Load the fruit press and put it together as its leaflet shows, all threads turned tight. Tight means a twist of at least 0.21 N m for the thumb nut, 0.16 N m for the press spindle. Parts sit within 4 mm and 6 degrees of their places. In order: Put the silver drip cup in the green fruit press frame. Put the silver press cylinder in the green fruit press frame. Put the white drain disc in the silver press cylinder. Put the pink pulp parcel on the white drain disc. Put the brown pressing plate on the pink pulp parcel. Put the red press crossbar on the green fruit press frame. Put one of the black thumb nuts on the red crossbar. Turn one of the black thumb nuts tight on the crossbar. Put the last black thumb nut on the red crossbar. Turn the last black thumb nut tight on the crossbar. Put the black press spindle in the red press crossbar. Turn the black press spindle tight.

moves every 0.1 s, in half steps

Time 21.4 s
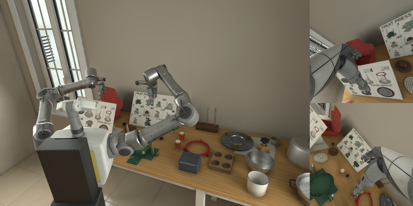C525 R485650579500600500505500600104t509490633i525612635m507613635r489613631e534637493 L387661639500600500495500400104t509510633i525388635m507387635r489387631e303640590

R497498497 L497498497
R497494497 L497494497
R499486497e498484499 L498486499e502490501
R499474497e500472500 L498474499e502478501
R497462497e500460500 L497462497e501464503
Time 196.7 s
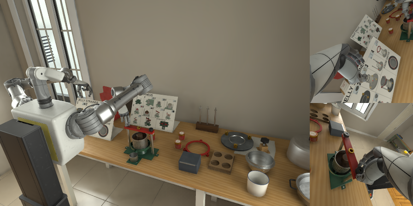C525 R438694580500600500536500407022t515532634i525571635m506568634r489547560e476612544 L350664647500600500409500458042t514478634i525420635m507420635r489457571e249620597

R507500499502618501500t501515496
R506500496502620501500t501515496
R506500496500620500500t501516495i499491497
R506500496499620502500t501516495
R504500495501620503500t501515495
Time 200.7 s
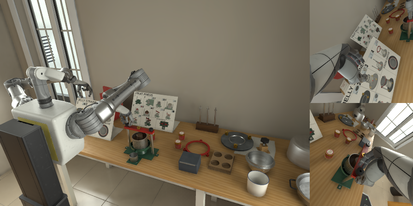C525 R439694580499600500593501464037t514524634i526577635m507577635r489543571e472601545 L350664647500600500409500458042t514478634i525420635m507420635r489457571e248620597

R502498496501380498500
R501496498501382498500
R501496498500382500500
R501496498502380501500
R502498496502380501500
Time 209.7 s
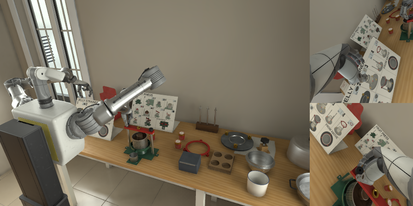C525 R439694579500600499516501599022t515531634i526570635m507569634r489544567e493591516 L350664647500600500409500458042t514478634i525420635m507420635r489457571e248620597

R499498502501620498500t501518495m499494498r500500497
R499498502501620498500t501520494i498489497r500501497
R500498500499620497500t502521494r500501497
R500498500499620497500t501519495i499491498m500497499r500501497e439534580
R500498500499620497500t501517495i499492498m500498499r500501497
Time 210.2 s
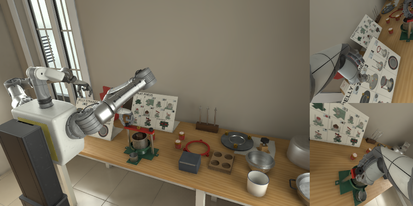C525 R439694579499600500594501535022t515530634i525568635m506567634r489545563e480599537 L350664647500600500409500458042t514478634i525420635m507420635r489457571e249620597

R500498500499618497500t501515496i499493498
R502500501501618498500t501513497i499494498m500499500r500501499e474544539
R503500499501620498500t500511497i499494498r500501499e476524529
R503498499500620500500t500511497i499495498e485522519
R502498501500620500500t500511497m501499499
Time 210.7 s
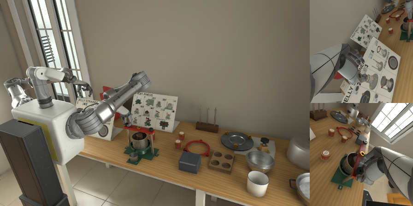C525 R438694579500600500577500436023t515530634i526569635m506568635r489546560e473606546 L350664647500600500409500458042t514478634i525420635m507420635r489457571e248620597

R504500500500620500500t500510497
R505500498500620500500t500512497i499492498m500496498
R505498498500620500500t500517495i499489497m500493497e539534472
R503498497502620501500t501519495
R503498497502620501500t501520494i498489496m500493497
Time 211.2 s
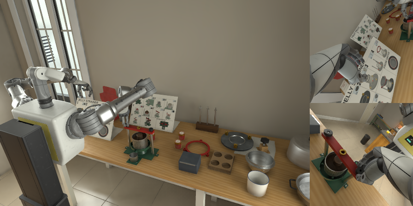C525 R438695580501600500493500400022t515531634i526569635m507569634r489546560e482615540 L350664647500600500409500458042t514478634i525420635m507420635r489457571e248620597

R505498498501620503500t501520494i498488496
R505498498501620503500t500518495i498489497m499493498
R504498495501620503500t500517495
R503498497501620503500t500517495
R503498497501620503500t500516496m500493498
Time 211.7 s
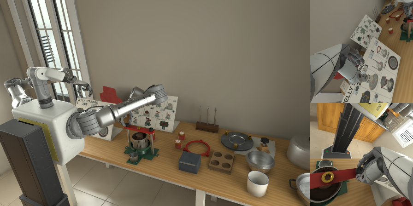C525 R439695580501600500406501466021t515532634i527569636m506569634r489546560e497618521 L350664647500600500409500458042t514478634i525420635m507420635r489457571e248620597

R502498496502620501500t500514496i498490497m500494498
R502500496502620501500t500513496i498491497m500495498
R502500496502612501500t499511497i498492498
R502498496504602502500t499510497i498493498m500496499
R501498498504576502500t500505499i499496499m500498500
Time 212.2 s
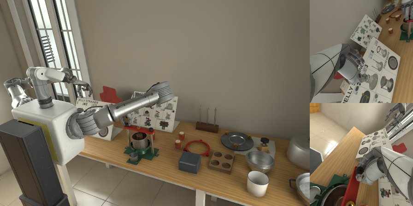C525 R439695580501600499420501560022t515531634i526570636m506569634r489546560e503606504 L350664647500600500409500458042t514478634i525420635m507420635r489457571e248620597

R501498498501542503500t500500501i500499500m500499500
R501498498502516501500t500499500i501500500m500501500
Ri500501500
R502498496500500500500i500501500m500501500
Rt500499500i500502500m500502500
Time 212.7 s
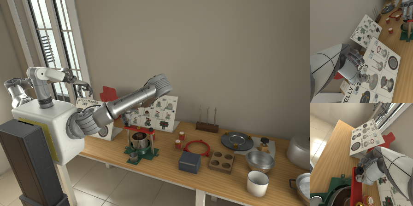C525 R439695580500600500433500574025t515529634i527571636m506570635r489546560e501599504 L350664647500600500409500458042t514478634i525420635m507420635r489457571e249620597

Rt499496500i500505500m500505500r500500501
Rt499495500i499508499m500507500r500498505
Ri499505500m500505501r500497507
Ri499502500r500497507
Rr500499506
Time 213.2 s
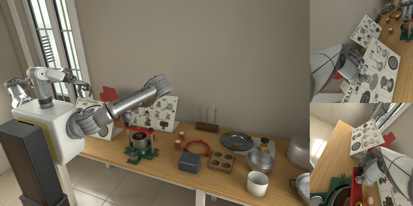C525 R439695580500600500433500574037t514525634i526578636m506577635r489543567e501599504 L350664647500600500409500458042t514478634i525420635m507420635r489457571e248620597

Rr500500504
R498498499
Rr500500502
hold
R501498498500494500500
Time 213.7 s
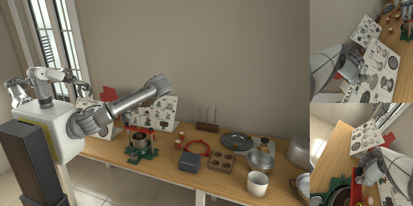C525 R439695580500600500433500574037t514524634i526578636m506577636r489543571e501599505 L350664647500600500409500458042t514478634i525420635m507420635r489457571e248620597

R502498496500462500500
R502498496500424500500
R502498496500398500500
R501496498499388502500e489566559
R498496499499384502500
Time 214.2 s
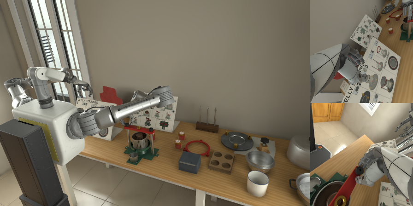C525 R439694580501600500404501528037t514524634i526577636m506577636r489543572e503615508 L350664647500600500409500458042t514478634i525420635m507420635r489457571e248620597

R496496498500382500500
R496498498500382500500
R496498498498382499500
R499498497497382497500e432498596
R499498497500382496500
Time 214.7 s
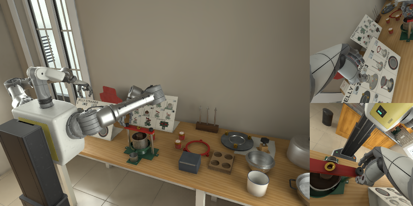C525 R439694580499600501427500432037t514524634i526577636m506577636r489543572e491620530 L350664647500600500409500458042t514478634i525420635m507420635r489457571e248620597

R499498497499382497500
R499498497499380497500e435478565
R501498498500382496500
R501498498500382496500e443450542
R502498496500382496500e445440534
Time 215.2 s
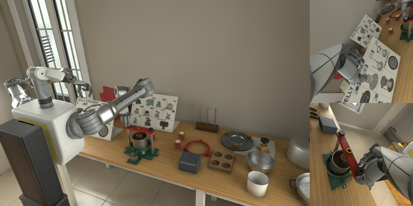C525 R439694580499600500532501405037t514524634i526577636m506577636r489543572e477613544 L350664647500600500409500458042t514478634i525420635m507420635r489457571e248620597

R502496496500382496500
R502498496501382498500
R502498496501382498500e489454495
R502496496501382498500
R501496498501382498500
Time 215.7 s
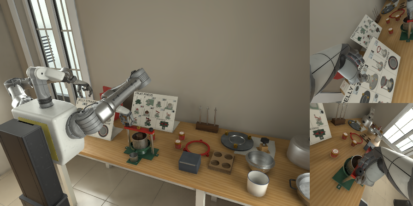C525 R439694580499600500598501480037t514524634i526577636m506577636r489543572e473600544 L350664647500600500409500458042t514478634i525420635m507420635r489457571e248619597

R501498498501382498500
R502498496503382499500
R502498496502382501500
R502498496502382501500t500501500i500498500m500498500
R502500496502382501500t501505500i500494500m500494500
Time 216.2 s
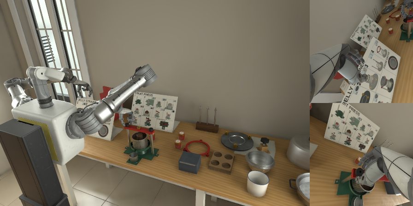C525 R439694580500600499566500575036t514524634i526577636m506577636r489543572e484592529 L350664647500600500409500458042t514478634i525420635m507420635r489457571e248620597

R501500494502390501500
R501500494502428501500i500494500m500494500
R502498496t500499500i500494500m500494500
Ri500494500m500494500
Ri500499500m500494500
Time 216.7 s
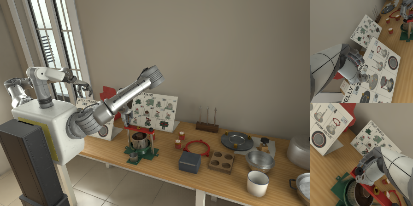C525 R439694580501600500520500598025t515526634i526569636m506568636r489543572e492590517 L350664647500600500409500458042t514478634i525420635m507420635r489457571e248620597

R499500497502508501500t500501500i500498499m500499499
R500500496500546500500t502518496i498491497m500493496r500500498e480510539
R500500496499590502500t504534488i497483494m499486492r500500497e457516575
R499498497500616500500t505544481i496477491m499480490r500500497
R498498499501622498500t505542481m499480490r500500497
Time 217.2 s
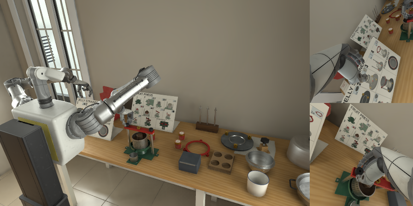C525 R439695580499600500566501575020t515529634i526567635m506565634r489543569e485593529 L350664647500600500409500458042t514478634i525420635m507420635r489457571e248619597

R498498499499622497500t505542481i496476491r500500497e438534584
R500498500500622500500t505542481i496477491r500500497
R500498500501622498500t505542480r500500497
R500498500499622497500t505542481i497476490r500501497
R500498500498622499500t504542481r500501497e482546529
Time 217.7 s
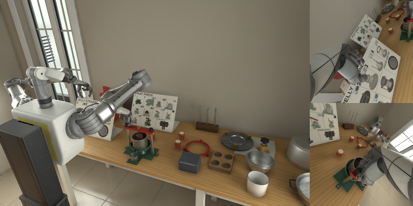C525 R439695580500600500597500477020t515530634i524567636m504564635r489543564e474603544 L350664647500600500409500458042t514478634i525420635m507420635r489457571e249620597

R502500501500622500500t504542481r500501497e485524519
R502498501502622501500t504542481e497516507
R502498501502622501500t504542481r500501498
R504500502502622501500t503541481r500502499
R504498502500622500500t503541481i498475489
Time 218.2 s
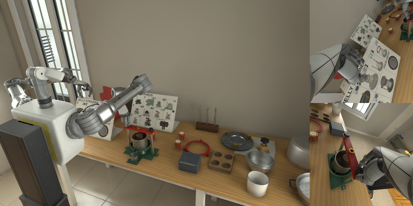C525 R438695579501600500527500404020t515530634i524567636m504565635r489545561e476611544 L350664647500600500409500458042t514478634i525420635m507420635r489457571e248620597

R504498502502622501500t503541481r500501499
R504500502501622503500t503541481
R506498501502624501500t503541481i493478490m501480490
R510498498502624501500t502540481m501483491
R509498495504624502500t502540482i490477490
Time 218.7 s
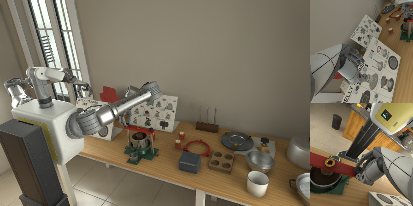C525 R438695580501600499428501430017t515531633i532566635m507564635r489546560e490617531 L350664648500600500409500458042t514478634i525420635m507420635r489457571e248620597

R509498495503616503500t505541481i491479491m498481490
R509498495501576503500t505541481
R505498498501534503500t505541481
Rt504539482
R500498496t504538482i491476490
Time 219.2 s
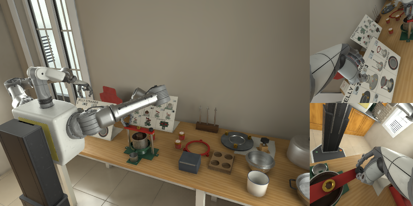C525 R439695580500600500403500477014t516533633i531567636m500561633r489546560e499617518 L350664648500600500409500458042t514478634i525420635m507420635r489457571e248620597

R501498494500510500500t503538482
R501498494501548498500t503538482
R500498496501584498500t503538481
R501498498502570501500t502538482m505482490
R500498500t502538482m506480489
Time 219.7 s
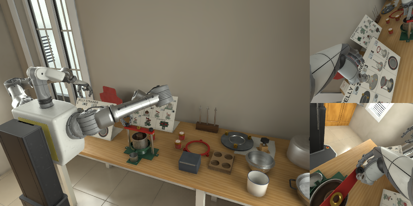C525 R439695580500600499401501516016t516533633i529566636m501564635r489546560e502614510 L350664647500600500409500458042t514478634i525420635m507420635r489457571e248620597

R500498500502508501500t502538482
R500498496t502538482m500479489
Rt501538482
R501498498500508500500t501538482m503479489
R501500498500532500500t501538482m502479489
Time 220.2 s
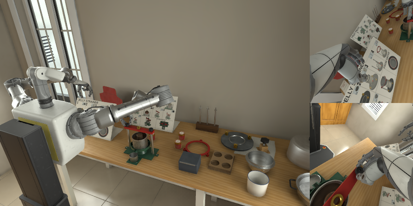C525 R439695580500600500402500520017t516533633i530567636m504565635r489546560e503614509 L350664647500600500409500458042t514478634i525420635m507420635r489457571e248620597

R500500496500554500500t501538482
R501498494500544500500t501539482m499480490
R501498489500520500500t501540481i493476490m496481491
Rt501541481i493477490
Rt501541481m497480490
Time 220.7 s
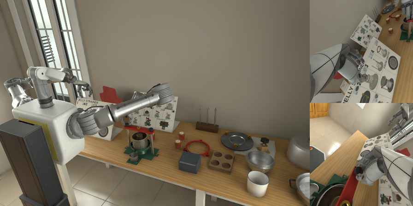C525 R439694581500600500410500544019t515531634i529567636m508565635r489546560e504610505 L350664648500600500409500458042t514478634i525420635m507420635r489457571e248620597

Rt500531488i494482493m498484492
Rt500511497i499494498m500494498
Rt500499500i502500500m503500500
Ri502501500m502500500
Rt500499500
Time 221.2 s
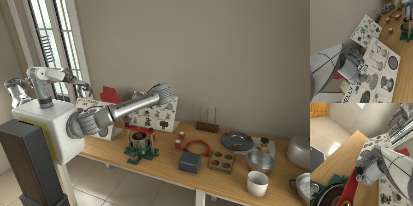C525 R439694580500600500410500545023t515529634i530569636m508568636r489546560e504610505 L350664648500600500409500458042t514478634i525420635m507420635r489457571e248620597

Ri500501500m500500499
Rt500498499i500503499m500502499
Rt499495500i499507499m500507499r500499503
Rt499493500i497509499m499511499r500499506
Rt499496501i497506500m499510499r500499506
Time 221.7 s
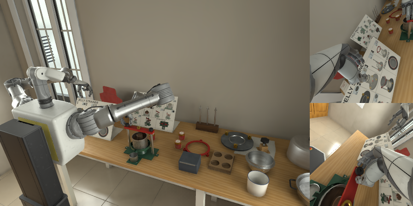C525 R439695580500600500411500545037t514523634i528577635m508577635r489545564e504610504 L350664647500600500409500458042t514478634i525420635m507420635r489457571e248620597

Rt500499500m499504500r500499506
Rt500501500i499500500m500499500r500499505
R501496498i499499500m500497501r500499505
R501478498r500499503e498486499
R503456497500496500500t500497500i499503500m500503500e495474498
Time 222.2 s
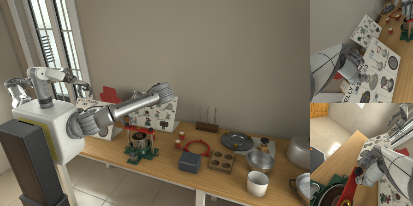C525 R439692580500600500410500545037t514524634i526577635m507577635r489544571e504609504 L350664647500600500409500458042t514478634i525420635m507420635r489457571e248620597

R511440494500474500500t499494500i500507500m500507500e497482497
R529440489500450500500t498491500i500510500m500510500e500502500
R560456483500434500500t498490500i500511500m500511500
R589480479500428500500t499492500
R604492475498424499500t499495500
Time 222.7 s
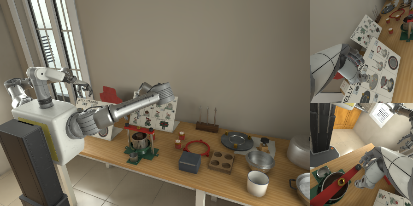C525 R452682577500600501400500497063t512512634i526591635m507591635r489543571e504609503 L350664647500600500409500458042t514478634i525420635m507420635r489457571e248620597

R607496472498424499500
R605496471498424499500
R605496471498424499500
R605496471497424497500
R607498472498424495500e486496535
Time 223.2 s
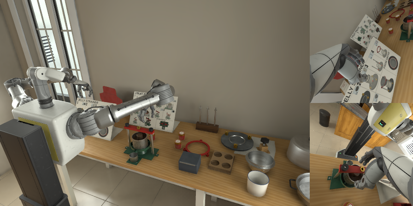C525 R480681570499600501423500436065t512510634i525591635m507591635r489543571e503612507 L350664647500600500409500458042t514478634i525420635m507420635r489457571e248620597

R605500473498424495500e486492531
R605504473497422497500e487494529
R605508473497422497500e489492519
R603510472499424497500e489478515
R603514472500424496500e492478507
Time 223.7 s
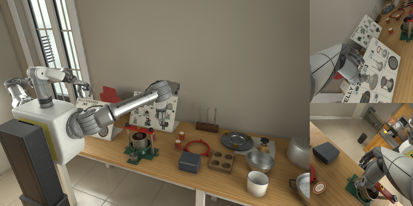C525 R506683564498600501480500402065t512510634i525591635m507591635r489543571e501608510 L350664647500600500409500458042t514478634i525420635m507420635r489457571e248619597

R603516472500424496500e497484497
R603520472500422496500e503490488
R601524471500424496500
R601528471500424496500
R601532471499424497500
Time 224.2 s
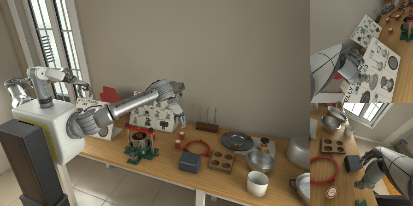C525 R529688558499600500539501408065t512510634i525591635m507591635r489543571e503605504 L350664647500600500409500458042t514478634i525420635m507420635r489457571e248619597

R600536473499422497500
R598538472502422496500
R598540472502424496500
R598540472503424497500
R598542472503424497500
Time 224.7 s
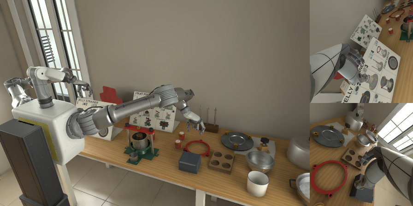C525 R557699552499600499591501459065t512510634i525591635m507591635r489543571e507607491 L350664647500600500409500458042t514478634i525420635m507420635r489457571e248619597

R598540472503422497500
R596540473503424499500
R594540472503426499500
R584536475503434497500
R572526478504446495500
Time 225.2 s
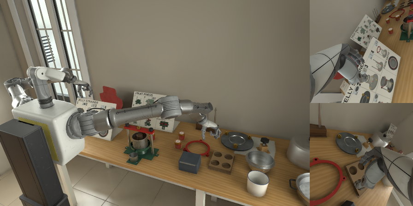C525 R578709546498600499599502515065t512510634i525591635m507591635r489543571e510617479 L350664647500600500409500458042t514478634i525420635m507420635r489457571e248620597

R543512487504468495500
R517502492
hold
hold
hold
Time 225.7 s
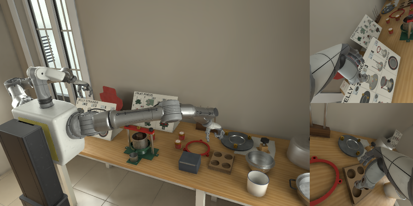C525 R584711545500600500596500529065t512510634i525591635m507591635r489543571e511621476 L350664647500600500409500458042t514478634i525420635m507420635r489457571e248620597

hold
B500498501
B501492502
B502483504
B503473506
B504465509
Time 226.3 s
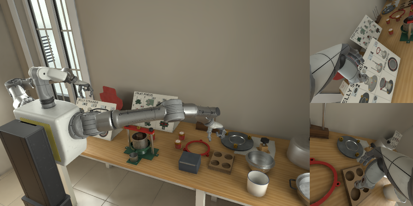C525 R588710545500600500595500530065t512510634i525591635m507591635r489543571e517621476 L353664646501600500410500457042t514478634i525420635m507420635r489457571e253620594

B506456511
B507449512
B508443514
B508438516
B509433517
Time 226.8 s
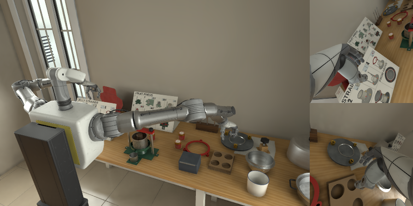C525 R611711548500600500594500534065t512510634i525591635m507591635r489543571e542621475 L372664637500600500412500453042t514478634i525420635m507420635r489457571e273620581

B509430517
B509429517
B509428517
B510429517
B510431517
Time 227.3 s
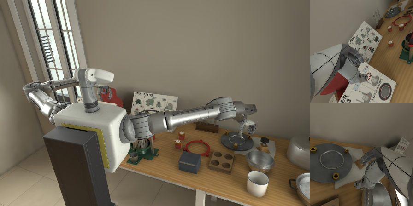C525 R638711551500600500592500539065t512510634i525591635m507591635r489543571e577621475 L395664627500600500414500448042t514478634i525420635m507420635r489457571e302620564

B509435516
B508440515
B507446513
B506452512
B505460510
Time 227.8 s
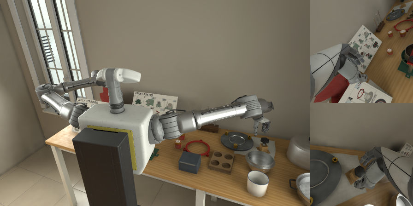C525 R666711557500600500590500545065t512510634i525591635m507591635r489543571e605621477 L418664619500600500418500443042t514478634i525420635m507420635r489457571e326620552

B504468508
B503477505
B502487503
hold
hold
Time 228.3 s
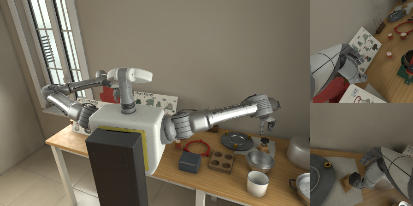C525 R675711560500600500589500546065t512510634i525591635m507591635r489543571e615621479 L426664617500600500419500442042t514478634i525420635m507420635r489457571e334619548

hold
hold
hold
hold
hold
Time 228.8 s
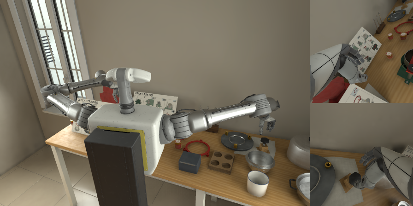C525 R674711560500600500589500546065t512510634i525591635m507591635r489543571e615621479 L425664617500600500419500442042t514478634i525420635m507420635r489457571e335620549

hold
R497504488
R501518478
R503536475
R501546478
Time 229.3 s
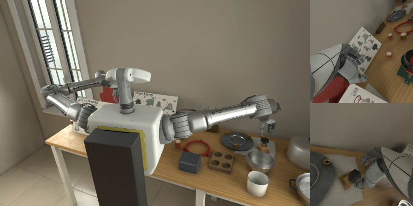C525 R674715557500600500589500546065t512510634i525591635m507591635r489543571e615622477 L425664617500600500419500442042t514478634i525420635m507420635r489457571e335620549

R500548485
R498538495
R496530498
R497522497
R497512497
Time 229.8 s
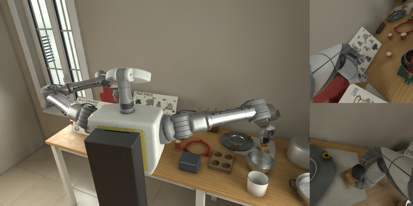C525 R675725555500600500589500546065t512510634i525591635m507591635r489543571e615628479 L425664617500600500419500442042t514478634i525420635m507420635r489457571e335620549

hold
R498498499
Rt501503500i500498500m500498500
Rt501507500i500494500m500495500
Rt502510500i500491500m500492500
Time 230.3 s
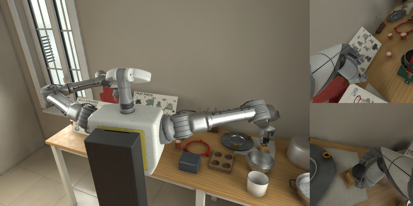C525 R675726555500600500589500546057t513515634i525588635m507588635r489543571e615629479 L425664617500600500419500442042t514478634i525420635m507420635r489457571e335620549

Rt502511500i500489500m500490500
Rt502509500i500490500m500489500
Rt500506499i500497499m500498499r500500499
Rt501520496i499492499m499494498r500500497
Rt503533491i498487497m499489496
